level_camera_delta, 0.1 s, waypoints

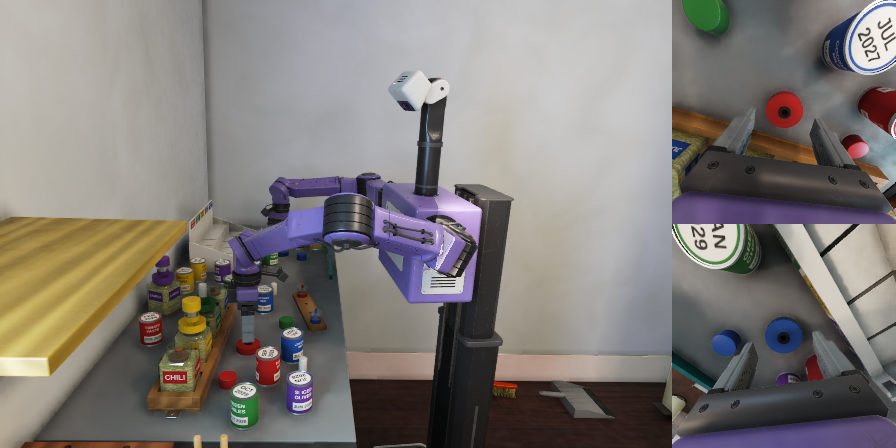R -197 570 1828, 0 100 0, -90 0 44, 77. L -198 570 1089, 0 100 0, 20 0 -98, 77. Base. Camera 627, 1 26 97, 100 -4 0

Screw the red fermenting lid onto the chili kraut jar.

R502522500500500500500 L501522499500501500500
